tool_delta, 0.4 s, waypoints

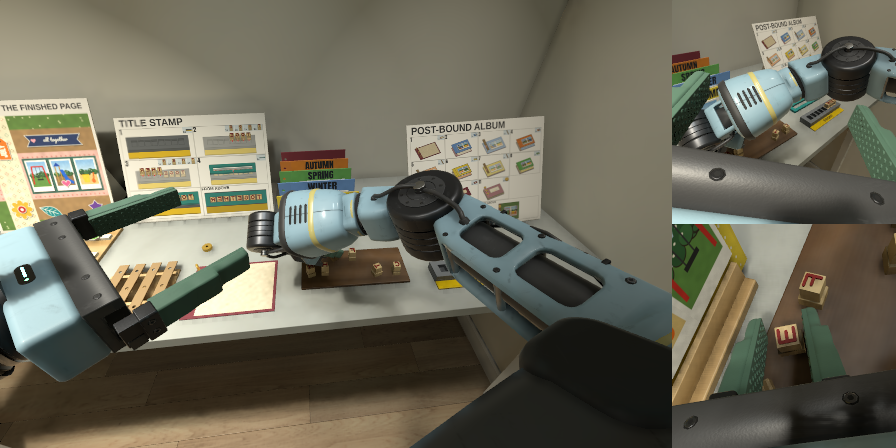R -6 486 488, 63 64 44, 57 -1 -82, 29. L -130 166 193, 65 7 76, 75 9 -65, 110. Base. Camera 1327, 0 64 77, 100 0 0

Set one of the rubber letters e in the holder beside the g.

R499500501500500500481 L500500500 B500500500
